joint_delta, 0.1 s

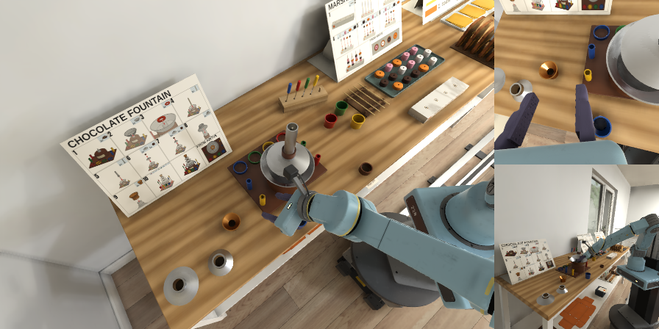R joints -53 51 -68 120 118 12 110, 607 -50 958, 61 -49 -63, -62 -79 1, 52. Torso joints 490. Camera 659 190 1555, 4 -50 -87, -100 4 -7

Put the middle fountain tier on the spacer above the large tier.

R514529546439507482522500
